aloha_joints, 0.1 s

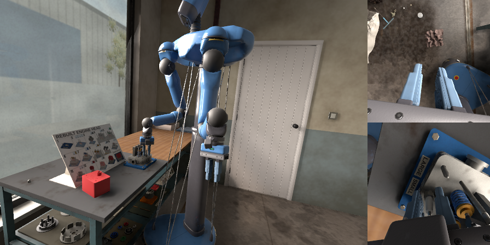R joints -3 -34 117 0 -83 -68, 217 -208 79, 0 0 -100, 94 -33 0, 22. L joints 51 -8 125 -1 -107 144, 286 471 226, 10 14 -98, 26 -96 -11, 24. Torso joints 834. Base. Camera 762 862 527, -62 -77 -17, -78 62 8
[0.885, -0.133, 2.176, -0.010, -1.865, 2.513, 0.26, -0.048, -0.598, 2.045, 0.005, -1.449, -1.183, 0.24, 0.834, 0.000, 0.000, 0.000]

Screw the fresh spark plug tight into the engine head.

[0.885, -0.133, 2.176, -0.010, -1.865, 2.513, 0.26, -0.046, -0.599, 2.045, 0.003, -1.450, -1.656, 0.24, 0.834, 0.000, 0.000, 0.000]
